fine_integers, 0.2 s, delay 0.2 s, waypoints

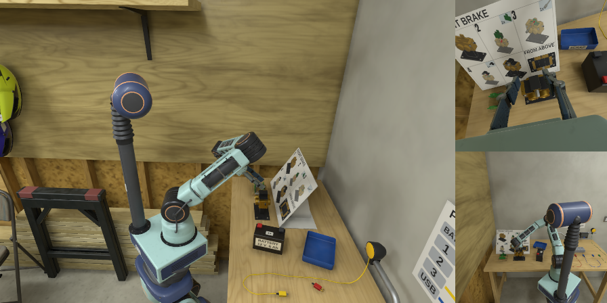R 529 17 1044, 56 -51 -65, -68 -74 0, 60. Camera -343 -733 1781, 58 68 -44, 76 -64 2
52939,1675,104411,24321,-9501,11172,5954

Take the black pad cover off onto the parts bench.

53382,1250,102842,24232,-9515,11204,5954
